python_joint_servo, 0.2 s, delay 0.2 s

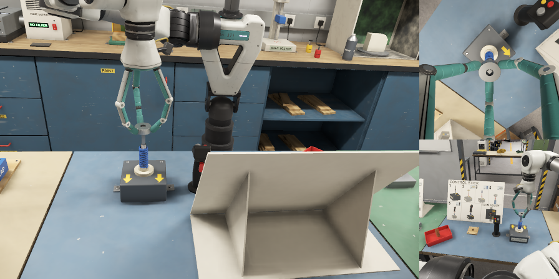R joints 121 55 -105 90 -75 97 -163, 545 -273 181, 0 1 -100, 95 31 0, 32, tips 0 -22 198, 20 12 199, -19 11 199. Torso joints 292. Base. Camera 1224 -206 526, -87 12 -48, 9 99 8
arm.servo_j([2.120, 0.953, -1.831, 1.573, -1.307, 1.689, -2.852])
arm.gripper.move(0.032)
arm.move_thumb(0.000, -0.022, 0.198)
arm.move_index(0.020, 0.012, 0.199)
arm.move_middle(-0.019, 0.011, 0.199)
torso.move(0.292)
base.move(0.000, 0.000, 0.000)

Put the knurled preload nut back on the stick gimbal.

arm.servo_j([2.072, 0.963, -1.843, 1.607, -1.342, 1.637, -2.818])
arm.gripper.move(0.017)
arm.move_thumb(0.000, -0.008, 0.194)
arm.move_index(0.000, -0.002, 0.191)
arm.move_middle(0.001, -0.001, 0.191)
